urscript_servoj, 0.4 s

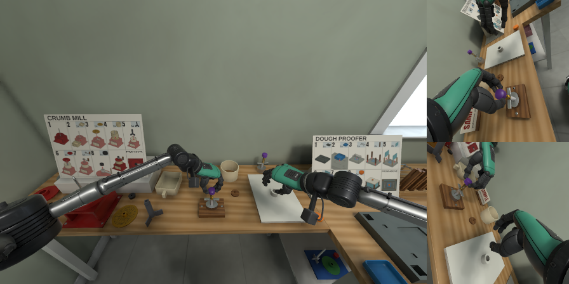R joints 27 81 -42 127 48 -29 11, 463 -225 173, 38 -1 -93, 69 67 28, 29, tips 15 25 124, 24 69 125, 7 69 126, -9 40 66, -21 39 59. L joints 63 33 -70 95 73 -58 -13, 485 0 134, 0 1 -100, -38 93 1, 22, tips 15 -28 124, 23 -65 126, 6 -65 125, -10 -42 57, -21 -42 52. Torso joints 319. Base. Camera 115 -1 596, 84 -1 -54, -1 -100 0
servoj([0.4714, 1.4072, -0.7343, 2.2102, 0.8374, -0.5074, 0.2007]) # right
rq_move(178) # right
set_thumb([0.015, 0.025, 0.124]) # right
set_index([0.024, 0.069, 0.125]) # right
set_middle([0.007, 0.069, 0.126]) # right
set_ring([-0.009, 0.040, 0.066]) # right
set_little([-0.021, 0.039, 0.059]) # right
servoj([1.0944, 0.5837, -1.2201, 1.6610, 1.2715, -1.0153, -0.2342]) # left
rq_move(197) # left
set_thumb([0.015, -0.028, 0.124]) # left
set_index([0.023, -0.065, 0.126]) # left
set_middle([0.006, -0.065, 0.125]) # left
set_ring([-0.010, -0.042, 0.057]) # left
set_little([-0.021, -0.042, 0.052]) # left
set_torso([0.319])
set_base([0.000, 0.000, 0.0000])

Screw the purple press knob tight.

servoj([0.4713, 1.4081, -0.7344, 2.2101, 0.8389, -0.5062, 0.2000]) # right
set_thumb([0.015, 0.024, 0.124]) # right
set_index([0.024, 0.068, 0.125]) # right
set_middle([0.007, 0.070, 0.126]) # right
set_ring([-0.010, 0.040, 0.065]) # right
set_little([-0.022, 0.040, 0.059]) # right
servoj([1.1861, 0.3382, -1.1901, 1.1876, 1.7197, -1.4248, -1.3084]) # left
rq_move(238) # left
set_thumb([0.016, -0.037, 0.122]) # left
set_index([0.023, -0.059, 0.124]) # left
set_middle([0.006, -0.062, 0.124]) # left
set_ring([-0.011, -0.043, 0.056]) # left
set_little([-0.021, -0.042, 0.051]) # left
set_base([0.000, 0.000, 0.0001])
